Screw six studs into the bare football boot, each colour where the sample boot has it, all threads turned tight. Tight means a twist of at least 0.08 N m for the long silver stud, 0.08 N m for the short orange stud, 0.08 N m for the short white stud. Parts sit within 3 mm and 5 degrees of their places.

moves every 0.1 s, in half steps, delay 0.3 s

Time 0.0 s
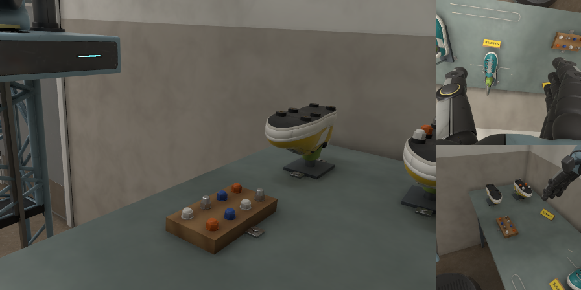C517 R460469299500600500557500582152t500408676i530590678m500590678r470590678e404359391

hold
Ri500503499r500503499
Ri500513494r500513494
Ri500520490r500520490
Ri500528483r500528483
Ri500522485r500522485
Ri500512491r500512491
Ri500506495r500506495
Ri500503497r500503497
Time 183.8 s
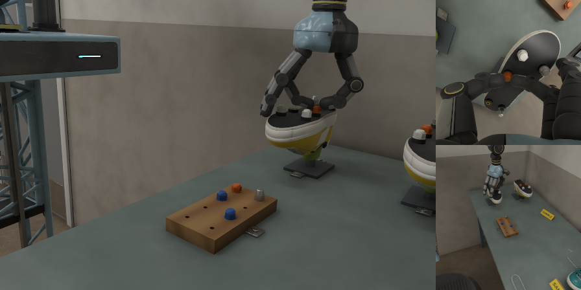C517 R550531422500600500402500521008t500482658i530595676m500514660r470595676e472393474

R500500500m500494497
R500498500501496502500t500502499m500497499
R500496500501486502500t500499500m500501500
R500494500500470500500
R499494498499444498500
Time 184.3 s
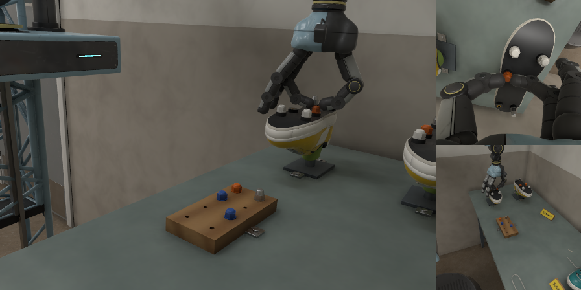C517 R550531422500600499409500542008t500482658i530595676m500514660r470595676e472396477

R499496498500420500500t500497500i500511494m500504500r500511494
R499496498500406500500t500498500i500517491r500519489
R500498497500402500500i500520488r500520488
R499498498500400500500i500516489r500518488
R502498499500400500500i500513490r500511492e497480454
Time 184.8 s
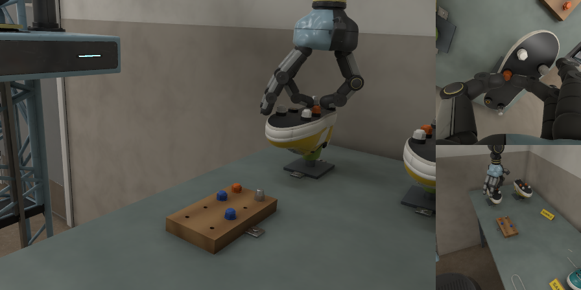C517 R550531422500600500400500503011t500481658i530597676m500515660r470597675e471392471

R502498499500402500500i500509493r500508494
R500500500500402500500i500506495
R500500500502402499500r500503498
R500498500502402499500
R499500498500402500500i500501499
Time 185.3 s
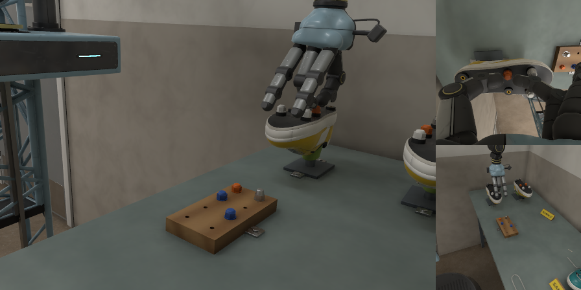C517 R550530422500600499437499422015t500479658i530622659m500518660r470622659e470385458

R502500499500402500500r500501499
R502502499500402500500i500502498
R500502500500402500500e500494462
R498504501500402500500
R501504502500400500500
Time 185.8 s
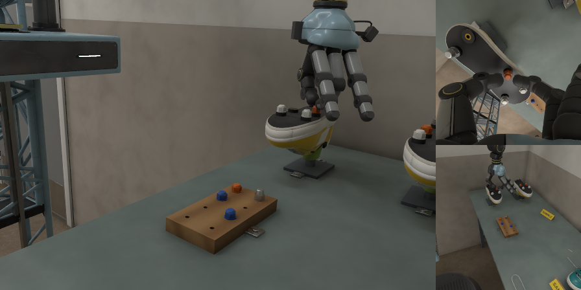C517 R551531422500600500524500403015t500479658i530623658m500518660r470623658e470382445

R502504499500400500500
R500502500500418500500
R498500501500456500500
hold
hold
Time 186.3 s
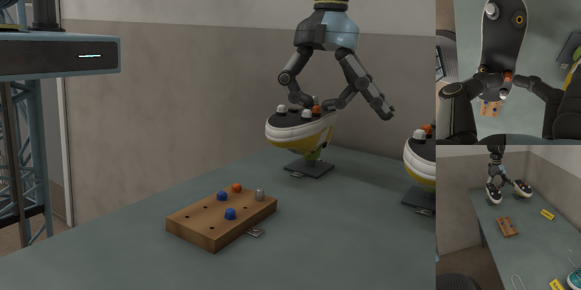C517 R551532422500600499592500462015t500479658i530623659m500518660r470623658e470380434

hold
Rt500503500i500502498m500497500
R500500500500504500500t500505500m500495500
R500500500500514500500t500505500m500495500
R500500500500528500500t500504500m500495500
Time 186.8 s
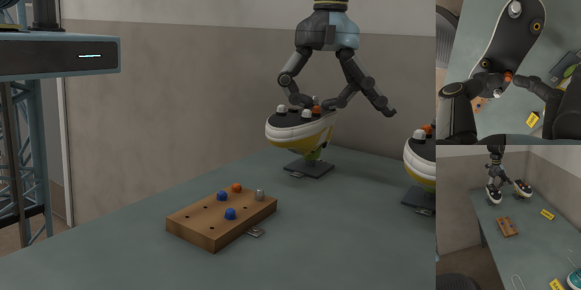C517 R551532422500600499598500480015t500479658i530623659m500518660r470623658e470380431

R499500498500558500500t500500499m500499499
R499502498500584500500t500501498i500501499m500496497r500500499
R499502498500598500500t500502498i500498502m500495497r500497503
R499500498502600499500t500503498i500495504m500494497r500494505
R497500500502598499500i500494505m500493497r500494505e503508549
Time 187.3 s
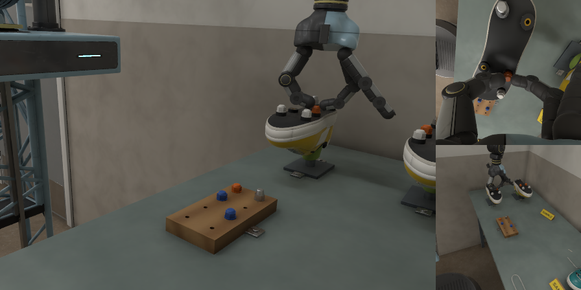C517 R551531422500600499591500458008t500483659i530622660m500514661r470623658e470380434

R497500500500598500500t500504498i500493505r500493506
R498500501498598501500i500494504r500493505
R498500501500598500500i500495503r500494504
R498500501500598500500i500493504r500494504
R498500501500600500500i500493504r500493504
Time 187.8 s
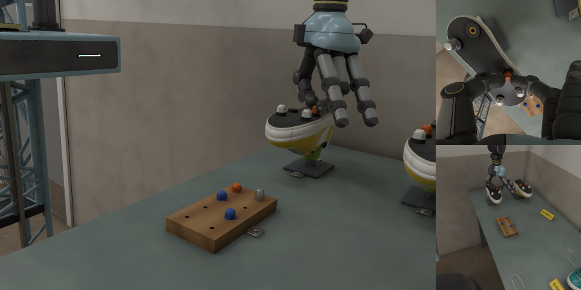C517 R551532422500600500522500402008t500483658i530614666m500514660r470615665e470382446

R498500501500600500500i500492504r500494504
R498500501500598500500i500493504r500495503
R500502500500598500500i500493503m500493497r500496502
R500502500500598500500t500504498i500494503r500498501
R500502500501596502500r500498501e504530553
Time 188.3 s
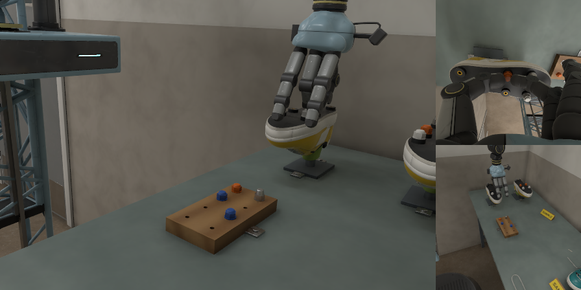C517 R550531422500600500435500424007t500483658i530604672m500514660r470605672e471386458

R498502501501594502500i500497501r500497501
R498502501498594501500
R500502500498582501500
R500502500500546500500r500497501
R499502498500514500500r500496502
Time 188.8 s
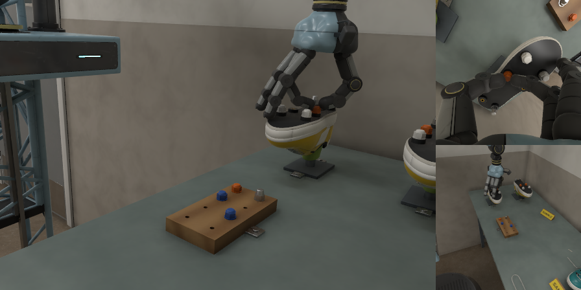C517 R550531422500600500400500504007t500483658i530595676m500513660r470601674e472393472

hold
hold
R499500498t500503499m500495498
R499498498500496500500t500501500m500499500r500501499
R499496498500486500500t500499500m500501500
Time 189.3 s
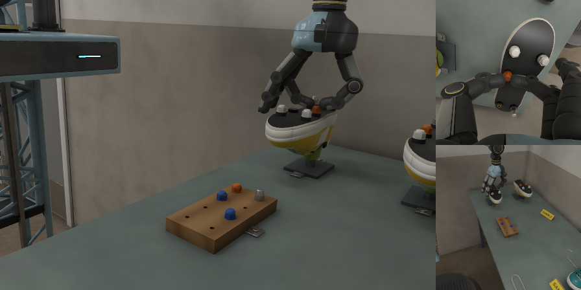C517 R550531423500600500409500542007t500483658i530594676m500513660r470595676e472396477

R499496498500470500500
R499494498500442500500t500498500m500502500
R500494500500416500500m500502500
R499496498500404500500t500497500i500502499m500504500r500502499
R500498497500404500500t500498500i500514493r500512494
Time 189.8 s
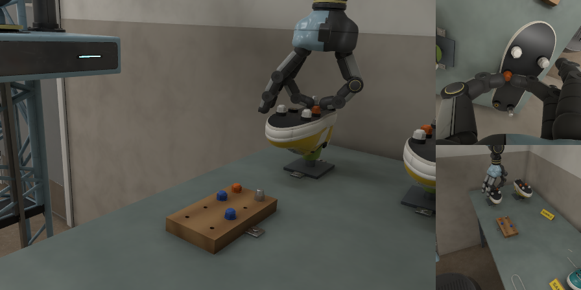C517 R550531422500600500405500532008t500482658i530594676m500514660r470595676e472395476

R502500499500404500500i500520489r500517491
R502498499500402500500t500500499i500520488r500516490e499480457
R500498500500402500500i500516488r500516489
R500500500500404500500i500511491r500513490
R500500500500404500500i500507494
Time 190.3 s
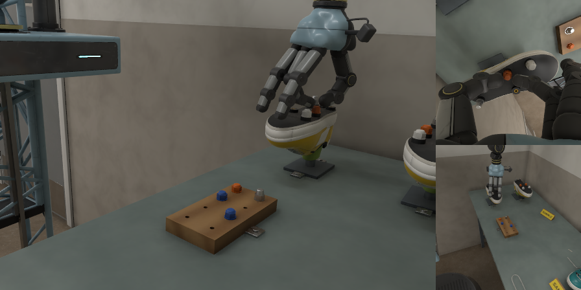C517 R550530422500600500413500450015t500479658i530606671m500518660r470606671e471388463

R502498499502402499500i500504497
R500498500500400500500r500503497
R500500500500400500500i500501499
R500500500500400500500
R500500500500400500500r500504496
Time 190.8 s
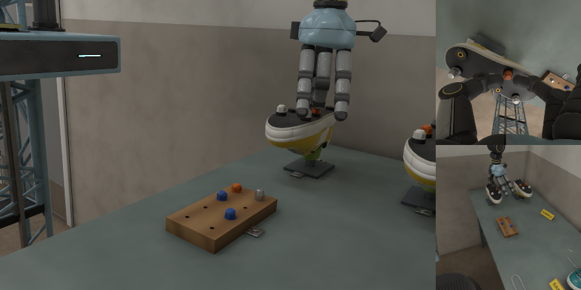C517 R550530422500600500487500401015t500480658i530623658m500518660r470622660e470383451

R500500500500398500500
R500500500500398500500e499496460
R500502500501400502500
R498504501501400502500
R500504500500400500500
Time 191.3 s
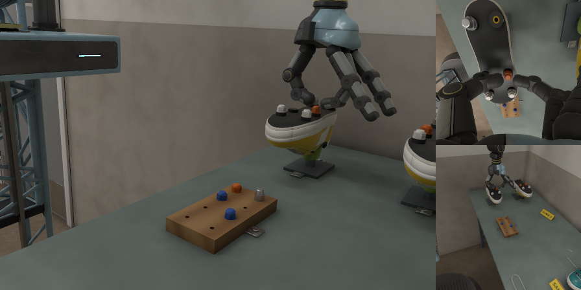C517 R551531422500600499573499432015t500480658i530624657m500518660r470622659e469380438

R500504500500398500500
R498504501500404500500
R500504500500438500500
R500500500502476499500
hold
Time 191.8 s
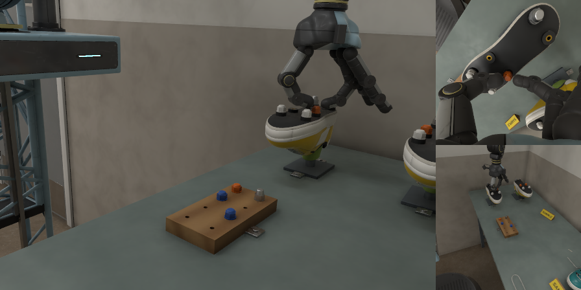C517 R551531422500600499598500519015t500480658i530624657m500518660r470622659e470380427

hold
R499500498t500501500m500498499r500503497
R499500498500504500500t500505500m500495499
R499500498500516500500m500495500
R500500500500530500500m500495500r500503497
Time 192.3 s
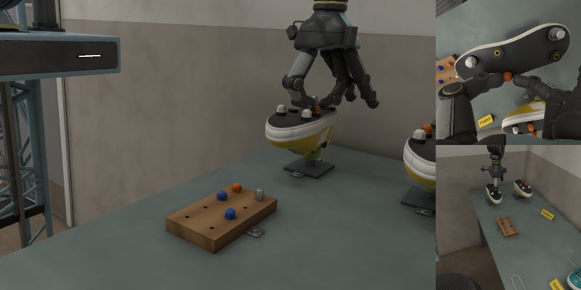C517 R551532422500600500589500546015t500480658i530624657m500518660r470622659e469380423

R500500500501558502500t500499500m500499500
R500502500501586502500t500503498i500498502m500494497r500502498
R500502500500600500500t500507495i500496504m500488492r500499501
R499500498500600500500t500510494i500492506m500484490r500495504e501504553
R499500498500600500500i500492506r500493506
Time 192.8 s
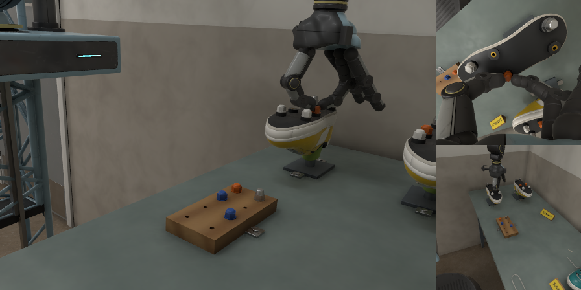C517 R551532422500600500597500523009t500482658i530624657m500515661r470621660e469380425

R499500498498602501500t500511494i500492506m500483490r500492506
R499500498498602501500i500492505r500493505
R497500500500600500500i500492505
R497500500500600500500i500492505r500499501
R497500500500600500500i500493504
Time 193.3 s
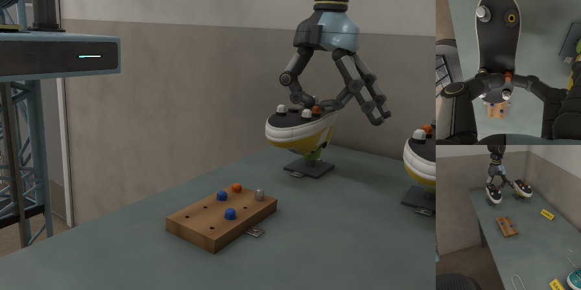C517 R551532422500600500576500435009t500482658i530615664m500514660r470613667e470381438

R497500500500600500500i500493504
R497500500500600500500i500493504
R497500500498600501500
R497500500498600501500i500495503
R497500500500598500500i500495503e505520555
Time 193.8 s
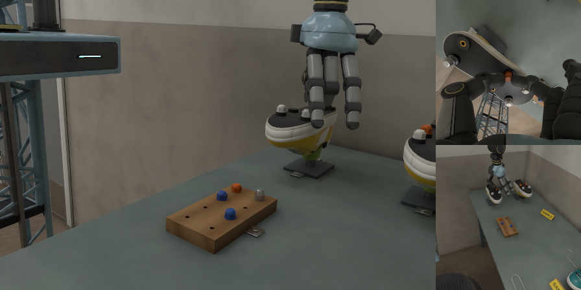C517 R550532422500600500493500400009t500483658i530604671m500514660r470608670e470383450

R498502501500590500500
R498500501500580500500
R498500501500564500500
R497500500500550500500
R497500500500532500500
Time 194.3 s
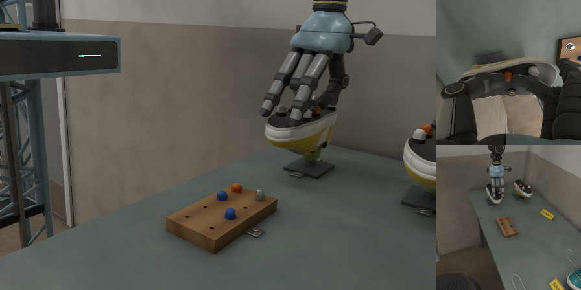C517 R550532422500600500417500444008t500482658i530596676m500514660r470608670e471388463

hold
hold
hold
Rt500506497m500491496
Rt500499500m500499500
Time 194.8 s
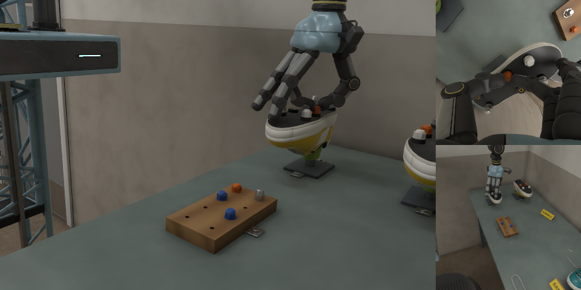C517 R550532422501600500402501481009t500482659i530595676m500514660r470608670e471390469

Rm500501500
Rt500499500
R500500500t500499500m500502500
Rt500498500m500502500
Rt500495500i500502499m500506500r500501499
Rt500494500i500515492m500507500r500508494
Ri500517491r500512491
Ri500519488r500511492
Rt500499499i500515489r500509493
Ri500512491r500505495
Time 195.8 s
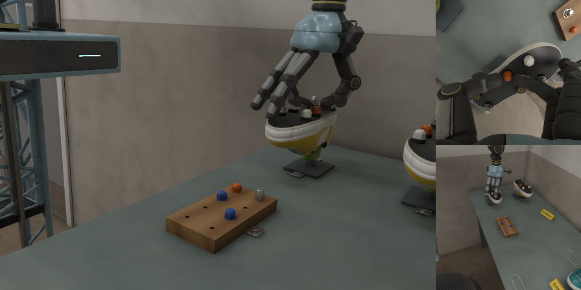C517 R550532422500600500402500480022t500476659i530607670m500521660r470615665e472390469

Ri500508494r500504496
R500498500
R500496500i500501499
R500494500i500501499
R499490498500496500500
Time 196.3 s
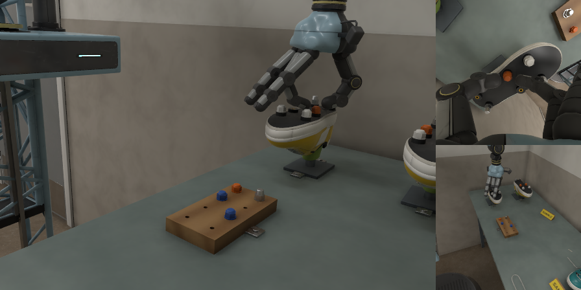C517 R550532422500600500402500480024t500475657i530624658m500522661r470623658e472390469

R496484495500486500500i500503497
R489482486500464500500
R479484471500436500500
R470490460500418500500
R463494453500416500500
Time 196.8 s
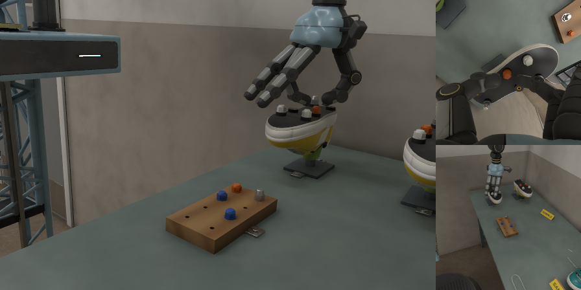C517 R550529422500600500404500473024t500475657i530623659m500522661r470624657e470389468

R459496448500418500500
R456502445500418500500
R456508445498418501500
R458514447498418501500
R462522449500418500500e496490440
